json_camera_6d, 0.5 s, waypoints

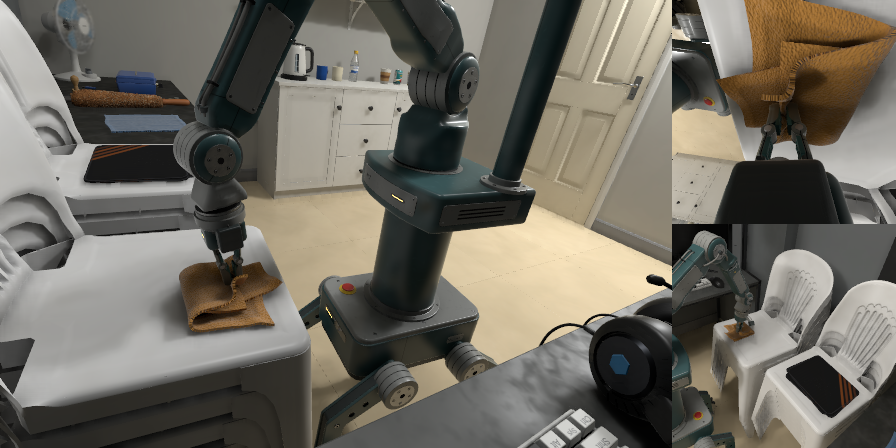R -163 80 580, 1 86 51, -86 27 -43, 5. Base. Camera 1054, 11 -89 -44
{"arm": {"position": [-0.163, 0.080, 0.580], "rotation": [0.510, 0.432, -0.743, -0.860, 0.268, -0.434], "gripper": 0.005}, "base": [0.000, 0.000, 0.000]}

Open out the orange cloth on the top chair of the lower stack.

{"arm": {"position": [-0.164, 0.058, 0.566], "rotation": [0.510, 0.431, -0.744, -0.860, 0.265, -0.436], "gripper": 0.000}, "base": [0.000, 0.000, -0.001]}
